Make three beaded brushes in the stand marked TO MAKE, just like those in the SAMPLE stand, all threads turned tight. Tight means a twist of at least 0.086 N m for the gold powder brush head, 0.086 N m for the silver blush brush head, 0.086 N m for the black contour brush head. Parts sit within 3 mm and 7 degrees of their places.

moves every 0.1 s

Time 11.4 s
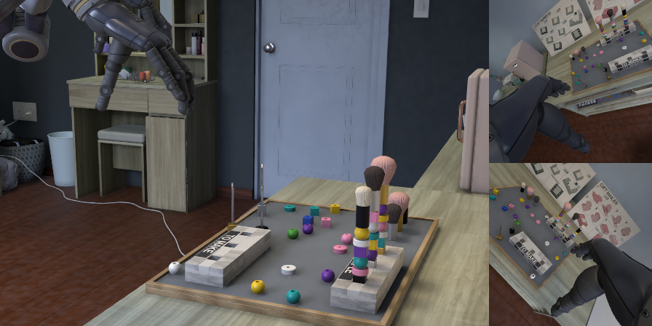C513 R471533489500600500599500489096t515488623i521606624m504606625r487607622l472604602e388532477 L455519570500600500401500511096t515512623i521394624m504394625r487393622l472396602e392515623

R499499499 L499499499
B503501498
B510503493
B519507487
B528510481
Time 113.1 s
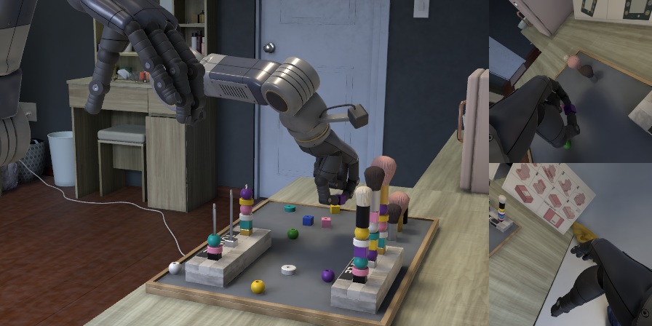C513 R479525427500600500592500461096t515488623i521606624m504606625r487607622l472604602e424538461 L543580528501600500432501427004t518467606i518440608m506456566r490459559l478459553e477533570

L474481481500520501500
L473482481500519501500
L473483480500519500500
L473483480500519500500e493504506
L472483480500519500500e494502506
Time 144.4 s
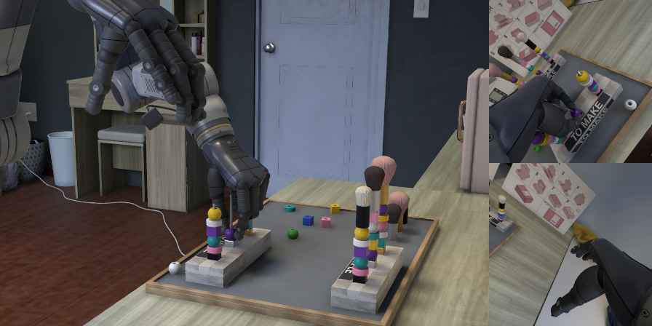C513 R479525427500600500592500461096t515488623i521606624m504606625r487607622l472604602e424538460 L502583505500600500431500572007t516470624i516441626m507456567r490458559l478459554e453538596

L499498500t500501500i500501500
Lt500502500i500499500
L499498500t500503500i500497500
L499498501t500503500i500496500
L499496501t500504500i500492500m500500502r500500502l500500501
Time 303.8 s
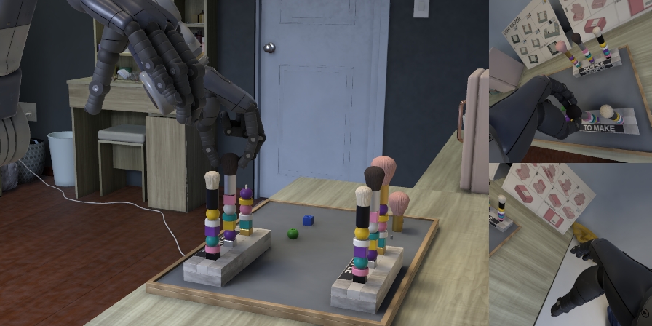C513 R479525427500600500592500461096t515488623i521606624m504606625r487607622l472604602e424538461 L500555505500600500400500498024t515473624i523434625m506434625r490460566l479461559e471536576

Lt500497500i500505500m500505500
Lt500501500i500501500m500505500
Lt500495499i500502499m500501499
Lt501489497i499504498m500502498r500500497l500500498
Lt501486496i499506498m500503497l501500497
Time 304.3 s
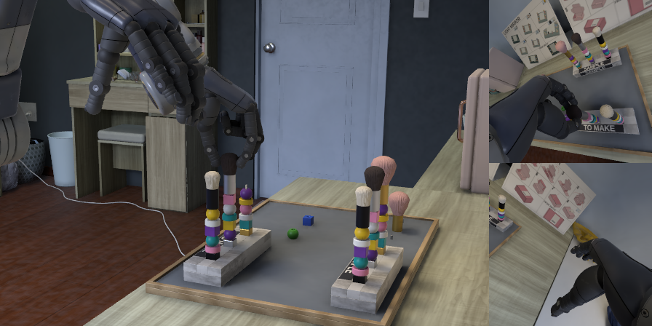C513 R479525427500600500592500461096t515488623i521606624m504606625r487607622l472604602e424538461 L500555505500600500400500498020t515472624i524437625m506437625r490460564l478461558e471536576

Lt501490498i499505499m500504499r500500497
L499499501500506500500i499506499m500505499r500500497l501499498
L499499501500517500500r500500497l501500498e500498517
L499500501500530500500t501490498m500505498l500500498
L499500501500543500500t500489497r500500497l500500498e503487544
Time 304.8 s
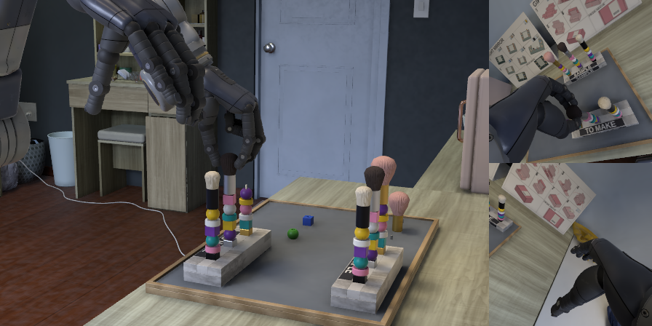C513 R479525427500600500592500461096t515488623i521606624m504606625r487607622l472604602e424538460 L500556505500600500403500523020t516472624i523437626m506437625r491460561l479460555e471535583

L499499501500551500500t500488497l500500498
L499500501500553500500t500487497i499507498m500505498r500499497l500499498
L499500501500553501500t500486496l500499498
L499500501500552501500r499499498
L500500500499550501500m500506498r499499499l500499499
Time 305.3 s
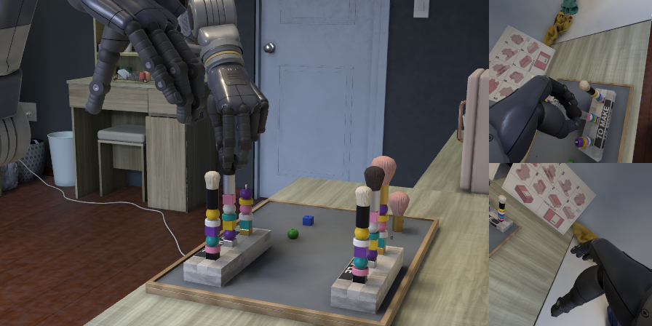C513 R479525427500600500592500461096t515488623i521606624m504606625r487607622l472604602e424538460 L500556505500600501473499596019t515471624i524437626m506437625r490459557l479459552e481518605

L500500500499549501500l500499499
L500499500500549500500
L500499499500551500500r500498499
L500499499500552501500
L499499499499553501500
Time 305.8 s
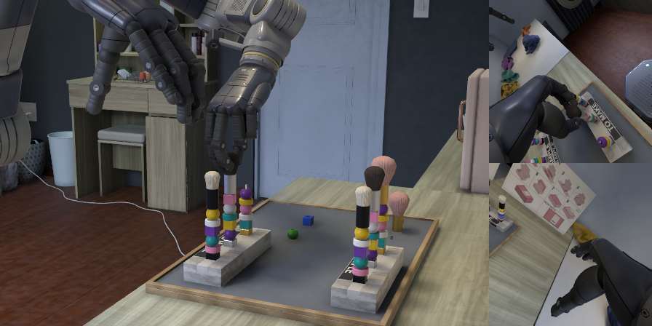C513 R479525427500600500592500461096t515488623i521606624m504606625r487607622l472604602e424538461 L500556505500600501562499579019t515471624i524437626m506437625r490457556l478458551e495504599

L498499499499554500500e525486454
L498499499500554500500
L499499499500550500500
L499499499500540500500e512486460
L499499500500528500500
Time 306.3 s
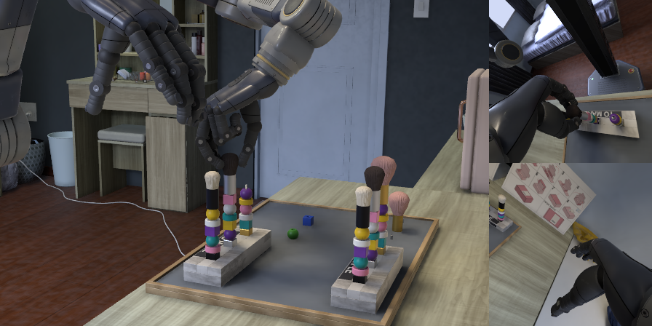C513 R479525427500600500592500461096t515488623i521606624m504606625r487607622l472604602e424538461 L500556505500600500600500503019t515471624i524437626m506437625r490457556l478458551e506497575

L499499501500514500500
hold
hold
L499499501500500500500
Lt501492498i499505498m500504498
L499499500500498500500t500498500i500501500m500501500
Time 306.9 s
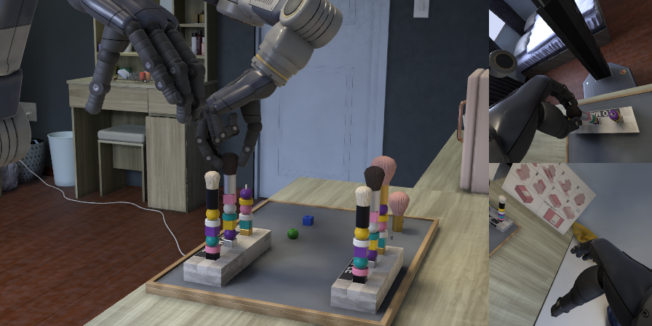C513 R479525427500600500592500461096t515488623i521606624m504606625r487607622l472604602e424538460 L500556505499600500600501495019t515471624i524437626m506437625r490457556l478458551e506496572

L499499500500494499500t500501500i500499500m500499500
L498499501500486499500t500502500i500498500m500497500
L499500501500476500500t500503500i500496500m500496500e495506522
L499500501500462500500t500505500i500493500m500494500r500501501l500500501
L499500501500452500500t500504500i500495500r500502504l500502504e484514545
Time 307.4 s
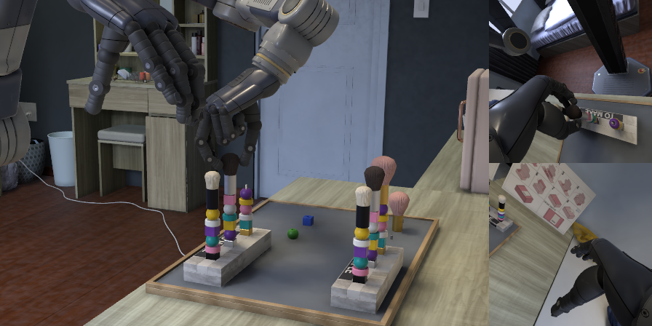C513 R479525427500600500592500461096t515488623i521606624m504606625r487607622l472604602e424538461 L500556505500600500595500532028t515475624i524432626m506432626r490457556l478458551e504499582

L499499501499448500500t500502500l500501503
L499499501500447500500r500501506l501502505e477513544
L498499501500448500500l500500503
L498499500500450500500r500500502l500500503
L499500500500453500500r500500502l500500502
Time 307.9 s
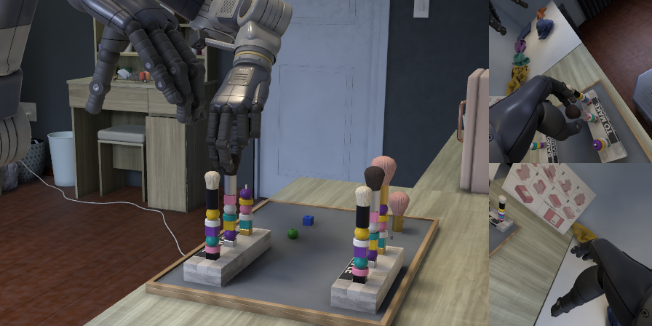C513 R479525427500600500592500461096t515488623i521606624m504606625r487607622l472604602e425538460 L500556505500600501527499596033t515477624i524429626m506429626r490459563l478460557e492506604

L499500500500455500500r500500502
L499500499500454500500
L499499499499453500500r500500502l501500501
L499499500500451499500
L500499500501448499500r500501501
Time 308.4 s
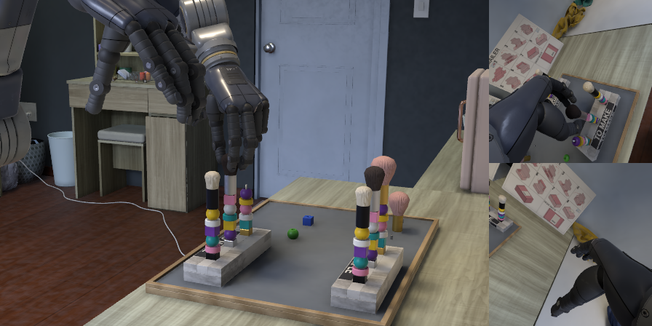C513 R479525427500600500592500461096t515488623i521606624m504606625r487607622l472604602e425538460 L500555505500600500444500583033t515477624i524429626m506429626r490459565l479460559e480520604

L500500500501446499500l500501501
L500501500501446500500e487530448
L499501501501452500500
L499501502501462500500
L498501502501475500500
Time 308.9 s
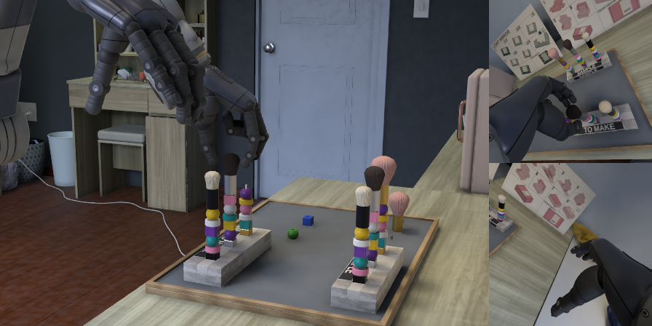C513 R479525427500600500592500461096t515488623i521606624m504606625r487607622l472604602e424538461 L500555505500600499401500513033t515477624i524429626m506429626r490460566l478461560e473534580

L498501502501489500500
hold
hold
hold
Lt500495500i500506500m500506500
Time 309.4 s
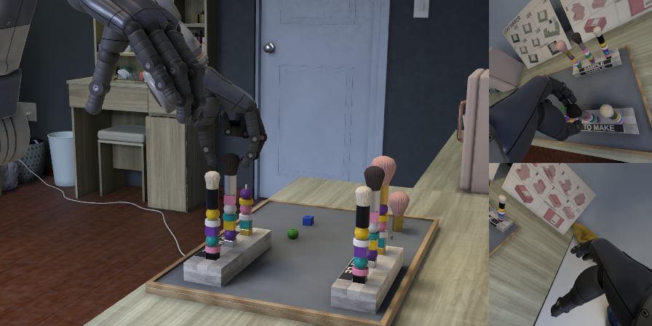C513 R479525427500600500592500461096t515488623i521606624m504606625r487607622l472604602e424538461 L500555505500600500400500498033t515477624i524429626m506429626r490460566l478461560e473535577

L500500500
Lt500495500i500507500m500506500
Lt500496500i500507500m500506500
Lt500501500i500507500m500506500
Lt500499499i500503499m500501499
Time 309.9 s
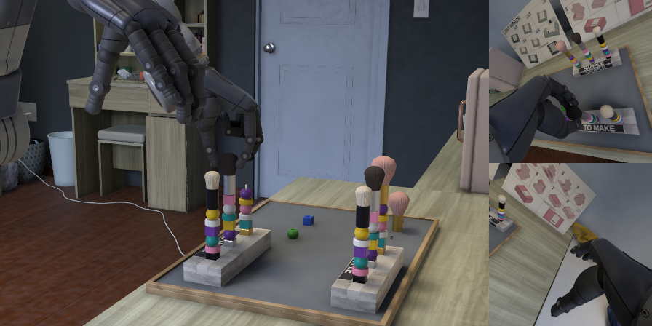C513 R479525427500600500592500461096t515488623i521606624m504606625r487607622l472604602e424538461 L500556505500600500400500498021t515475625i524439626m506438626r490460566l478461560e473535577

Lt501492498i499503498m500502498l500500499
Lt501484496i499504498m500503498r500500497l501500497
Li499505498m500505498
Lt501489498m500504499r500500497l501499497
L499499501500506500500t501490498m500505498r500500497l501499497
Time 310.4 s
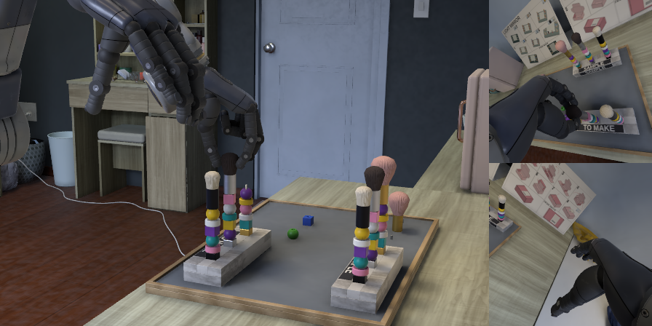C513 R479525427500600500592500461096t515488623i521606624m504606625r487607622l472604602e424538461 L500556505500600500400500499019t515472624i524438625m506437625r490460563l479461556e473535577

L499499501500517500500r500500497e502497517
L499499500500531500500r500500497l500500498
L499499501500544500500r500500497l500500498e505484545
L499499501500551500500t501489497l500500498
L499500501500553500500t501487497i499507498r500499498l500499498e517465548
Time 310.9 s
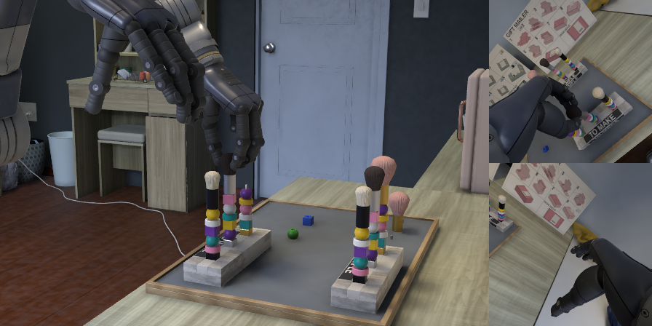C513 R479525427500600500592500461096t515488623i521606624m504606625r487607622l472604602e424538461 L500556505500600501418499557019t515472624i524438625m506437625r490460559l479460553e475528595

L499500501499552500500t501486496m499506498
L499500501499550501500i498508498r500499499l500499499
L499499500500548501500r499499499l500499499
L500499500500547500500
L501499500499547500500
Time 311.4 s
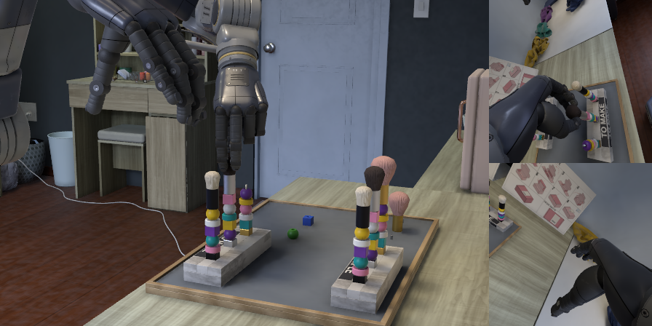C513 R479525427500600500592500461096t515488623i521606624m504606625r487607622l472604602e424538461 L500556506501600501506499600019t515471624i523437626m506437625r490459557l478459551e489506607

L500499499499548501500r500499499
L499499499500550501500
L499499499500552500500
L499499499499553500500
L498499499499553500500e522487451
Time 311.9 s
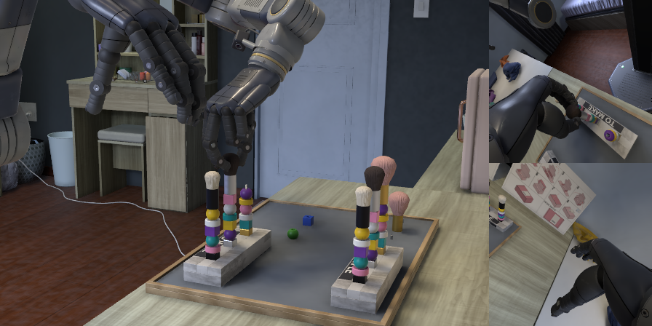C513 R480525427500600500592500461096t515488623i521606624m504606625r487607622l472604602e424538461 L500556505500600500585500553019t515471624i523437626m506437625r490458556l478459551e501501591

L498498499500552500500
L499498500500544500500
L499499500500533500500
L499499501500518500500e504493482
hold
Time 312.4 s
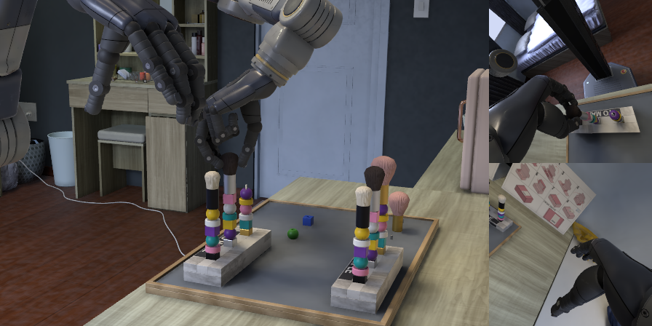C513 R479525427500600500592500461096t515488623i521606624m504606625r487607622l472604602e424538461 L500556505500600500600500495019t515471624i523437626m506437625r490458556l478459551e507495572

hold
hold
L499499500500498500500t500489497i499507498m500505498r500499500
L498500500500495500500t500496499i500503499m500502499
L498500501500488499500t500501500i500499500m500499500r500501500
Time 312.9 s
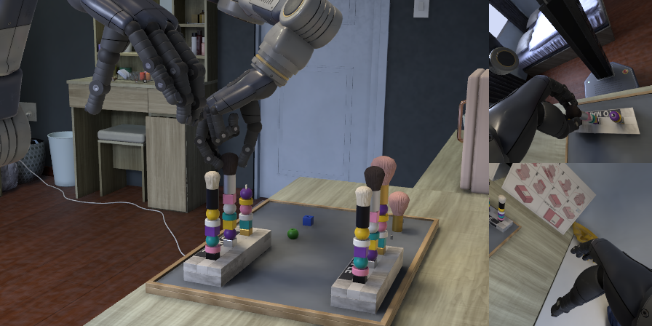C513 R479525427500600500592500461096t515488623i521606624m504606625r487607622l472604602e424538461 L500556505500600500600500501020t515472624i524437626m506437626r490457556l478459551e507495573

L499499501500479499500t500502500i500498500m500498500r500501500
L499499501500465500500t500503500i500497500m500497500e492508532
L499500501500453500500t500504500i500496500m500496500
L499500502500448500500t500505500i500494500m500494500r500501502l501502502e481513548
L499499501500447500500t500502500m500496500r500501506l500502505
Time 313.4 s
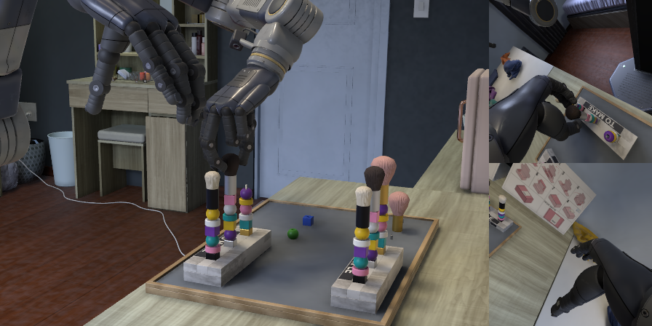C513 R479525427500600500592500461096t515488623i521606624m504606625r487607622l472604602e424538461 L500556505500600501571499571031t515477624i524431626m506431626r490459558l479460552e501500592

L499499500499448500500l501502505e478508540
L499499500499449500500l500501503
L498500500500451500500r500500502l500500502e475518523
L498500500500453500500r500500502l500500502e474527512
L499499499500453500500r500500502
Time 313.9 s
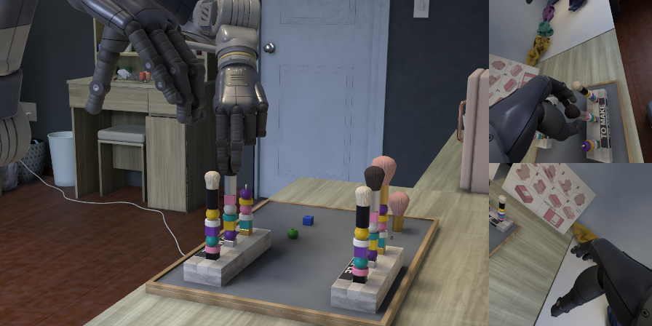C513 R479525427500600500592500461096t515488623i521606624m504606625r487607622l472604602e424538460 L500556505500600500486500599033t515477624i524429626m506430626r490460563l478461558e487508607

L500499499500453500500i500501499r500500502l501500502
L500500500500451500500r500500502
L500500500500448499500m501500500
L500499500501447499500l500500501
L500500500501446500500
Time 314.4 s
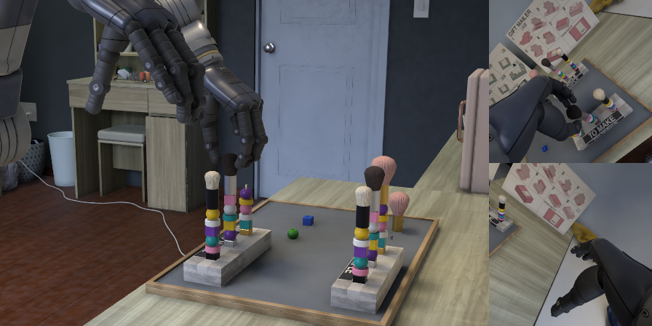C513 R479525427500600500592500461096t515488623i521606624m504606625r487607622l472604602e425538460 L500555505500600499412500547032t515477624i524430625m506430626r490460566l479461559e475529595

L499501501501451500500
L498502502502461500500e499510458
L498501502502474500500
L499501501501488500500
hold
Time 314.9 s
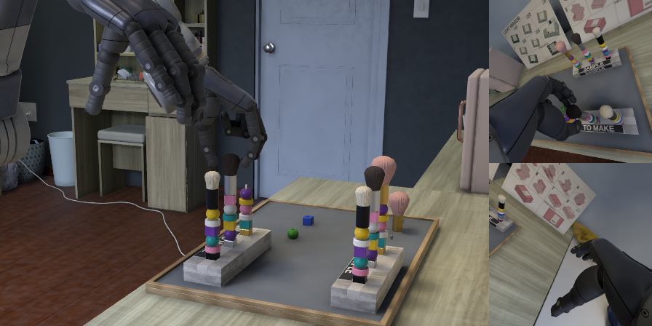C513 R479525427500600500592500461096t515488623i521606624m504606625r487607622l472604602e424538461 L500555505500600500400500498032t515477624i524430625m507430626r490460566l479461560e473535577

hold
hold
Lt500495500i500503500m500506499
hold
Li500503501m500505500
Lt500496500i500503500m500504500
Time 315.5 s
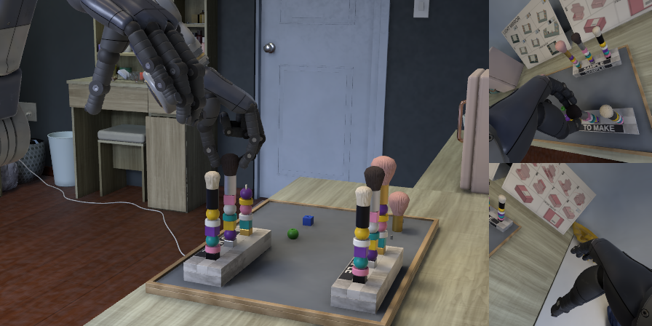C513 R479525427500600500592500461096t515488623i521606624m504606625r487607622l472604602e424538461 L500556505500600500400500498025t515473624i524433625m507435625r490460566l479461560e473535577

Lt500501500i500504500m500499500
Li500505500m500499500
Li500502500
Lt501488497i499503499m499506498r500500499l500500499
Lt502477493i499506497m499511496r500500497l501500497
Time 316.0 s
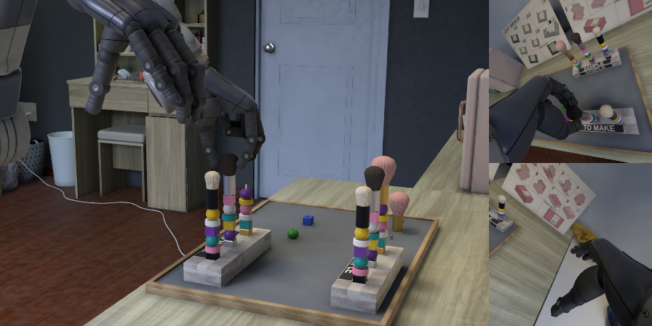C513 R479525427500600500592500461096t515488623i521606624m504606625r487607622l472604602e424538461 L500556505500600500400500498022t515473624i524436625m506435625r490460566l479461560e473535577

Lt502481495i499506498m500509497
L499499501500505500500t502481494i499509497m500509496r500500497l501499497
L499499501500516500500t502481494i498510497m500510496r500500497l501500497
L499500501500529500500e499495530
L499500501500540500500r500500497l500500498
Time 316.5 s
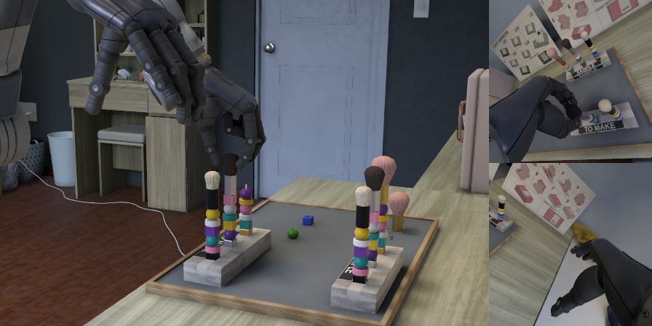C513 R479525427500600500592500461096t515488623i521606624m504606625r487607622l472604602e424538461 L500556505500600500401499515019t515470624i524436625m506436625r490460561l479461555e472534584

L499499501500547500500t502479493i499511497m499510496r500500497l500500498e509478548
L499499501500550500500t502476491i498512496m499512495l500500498
L499499501499551500500t502473490i498514496m499513495r499499498l500499498
L499500500499551501500t502472489i498514495m500514494
L499500500500549501500i498515495r500499499
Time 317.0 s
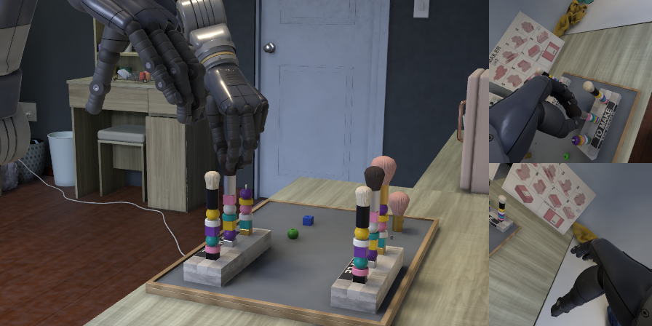C513 R479525427500600500592500461096t515488623i521606624m504606625r487607622l472604602e424538461 L500556505500600501458499591018t516469624i524436625m506437625r490459557l479460552e481517605

L500499500500547500500r500499499l500499499
L500499500499546500500
L500499499499547501500
L499499499500548501500i498514495r500499499l500499499
L498499499500550500500
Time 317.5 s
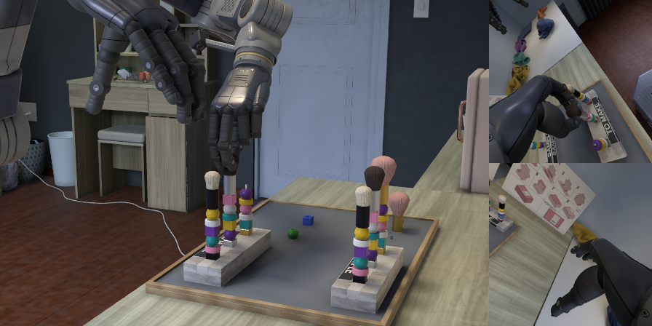C513 R479525427500600500592500461096t515488623i521606624m504606625r487607622l472604602e424538461 L500556505500600501543499590018t516469624i524436625m506437625r490458556l478459551e495503601

L498499499500551500500t500480493i499510496m499509496r500499499
L498499500500551500500t499481494i499510497e522488455
L498499500499548500500m500509497
L499498500499540500500t499480493i498511497
L499498500500530500500t498477492i498513496m500511496e510490469
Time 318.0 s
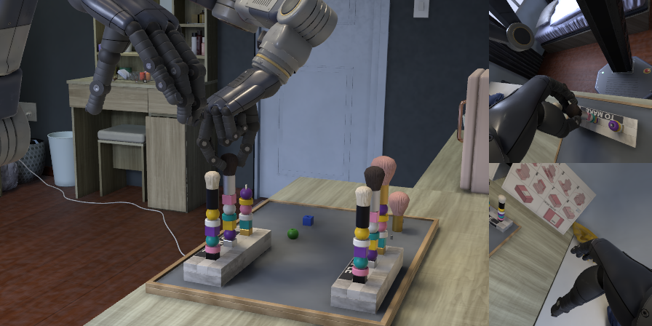C513 R480525427500600500592500461096t515488623i521606624m504606625r487607622l472604602e424538461 L500556505500600499595500530018t517469624i524436625m506437625r490457556l478458550e504498580

L499499500501516500500t498474490i497515495m500513494
Lt498473489
L498498501500501500500t497473489
hold
hold
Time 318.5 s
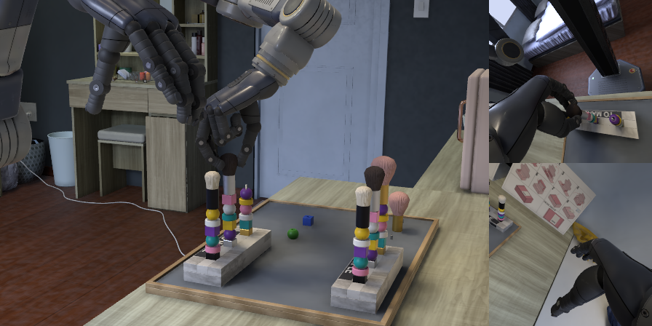C513 R479525427500600500592500461096t515488623i521606624m504606625r487607622l472604602e425538460 L500556505500600500599500510017t518469624i524435625m506438625r490457556l478458550e506496576

hold
hold
Lt496474489
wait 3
Lt495474489
hold
L498498501
hold
